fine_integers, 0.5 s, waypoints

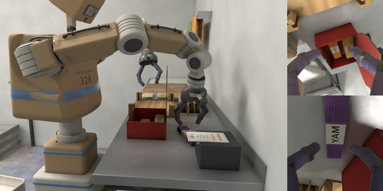R 509 -88 67, -8 25 -97, -95 -30 0, 51, tips 0 -34 146, 0 34 147. L 336 163 173, 11 -45 -89, 96 -17 21, 51, tips 0 34 146, 0 -33 146. Base. Camera 441 -949 343, -12 97 -21, 99 12 0
50889,-8847,6661,-23965,17568,3215,5080,0,-3380,14607,0,3360,14699,33576,16287,17308,20995,16881,-2749,5105,0,3417,14596,0,-3348,14611,0,0,0

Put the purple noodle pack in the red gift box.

50938,-8857,2497,-23955,17560,3195,5249,0,-3415,14609,0,3445,14702,33586,16249,17319,21007,16886,-2738,5127,0,3443,14600,0,-3384,14616,7,5,-1
